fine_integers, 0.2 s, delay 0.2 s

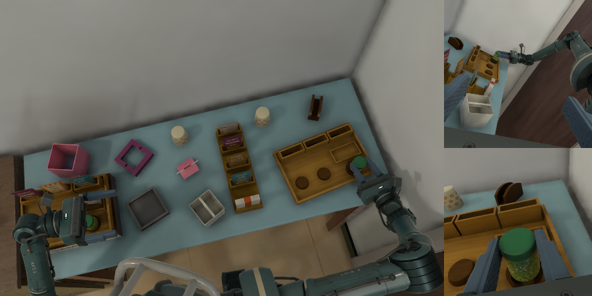R 378 -617 78, 95 13 -29, 15 -99 3, 39. L 356 103 288, -3 -100 -7, -95 1 32, 110. Base. Camera 89 -195 1236, 36 -1 -93, -23 -97 -7
37753,-61683,7829,-24634,-2040,-18293,3868,35616,10345,28841,13818,-10306,9164,11000,0,0,0

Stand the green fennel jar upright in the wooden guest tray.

37865,-61598,7621,-24631,-2058,-18292,3643,35614,10349,28842,13817,-10306,9165,11000,-21,-3,0
